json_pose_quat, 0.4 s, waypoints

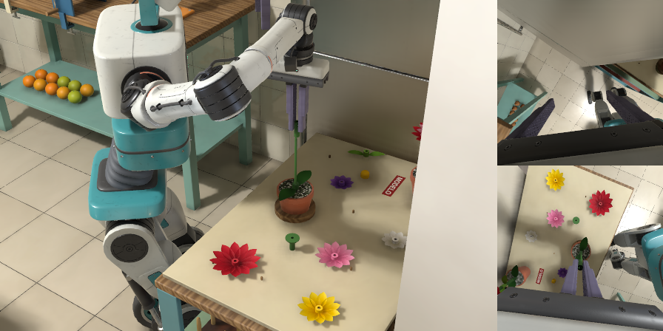R 387 -235 1095, 0 0 -100, -87 50 0, 12. L 378 287 1155, 0 0 -100, 0 -100 0, 128. Base. Camera 145 -1532 1890, 8 82 -57, 99 -12 -3
{"right": {"position": [0.387, -0.235, 1.095], "rotation": [0.002, 0.502, -0.865, 0.000], "gripper": 0.012}, "left": {"position": [0.378, 0.287, 1.155], "rotation": [0.001, 1.000, 0.000, 0.000], "gripper": 0.128}, "base": [0.000, 0.000, 0.000]}

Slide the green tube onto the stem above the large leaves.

{"right": {"position": [0.387, -0.225, 1.091], "gripper": 0.009}}
